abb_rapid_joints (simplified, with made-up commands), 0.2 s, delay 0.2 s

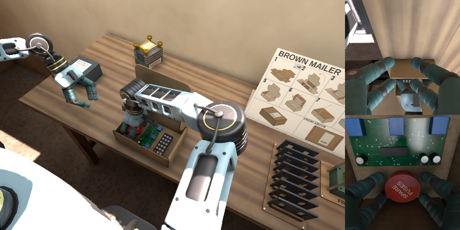R joints 98 5 -113 87 -80 63 82, 429 66 863, 1 10 -99, -100 5 0, 50, tips 19 -33 131, 19 33 131, -19 34 131, -19 -33 131. L joints 116 81 -119 118 -61 70 28, 398 239 966, -2 -50 -86, 100 -4 0, 22, tips 18 19 131, 19 -19 131, -19 -19 131, -19 19 131. Torso joints 675. Base. Camera 112 -210 1512, 55 22 -81, 43 -90 5
T_ROB_R: MoveAbsJ [97.7,4.8,-112.6,87.4,-80.1,62.7,82.1], v10, fine, tool0;
T_ROB_R: g_MoveTo 50.4;
T_ROB_R: Set_thumb [19.0,-33.3,130.6];
T_ROB_R: Set_index [18.6,33.4,130.7];
T_ROB_R: Set_middle [-18.6,33.6,131.1];
T_ROB_R: Set_ring [-18.6,-33.0,130.9];
T_ROB_L: MoveAbsJ [116.1,80.6,-118.8,117.6,-61.3,69.8,27.7], v10, fine, tool0;
T_ROB_L: g_MoveTo 22.2;
T_ROB_L: Set_thumb [18.1,19.4,131.4];
T_ROB_L: Set_index [18.6,-19.0,131.0];
T_ROB_L: Set_middle [-18.6,-19.0,130.7];
T_ROB_L: Set_ring [-18.6,19.2,130.9];
Set_torso [675.0];
Set_base [0.0,0.0,0.0];

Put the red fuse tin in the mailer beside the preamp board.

T_ROB_R: MoveAbsJ [104.8,9.7,-107.5,94.0,-75.4,68.6,83.1], v200, fine, tool0;
T_ROB_R: g_MoveTo 50.9;
T_ROB_R: Set_thumb [19.0,-33.8,130.6];
T_ROB_R: Set_middle [-18.6,33.1,131.1];
T_ROB_R: Set_ring [-18.6,-32.8,130.9];
T_ROB_L: g_MoveTo 22.4;
T_ROB_L: Set_index [18.6,-19.3,131.1];
T_ROB_L: Set_ring [-18.6,18.7,130.3];
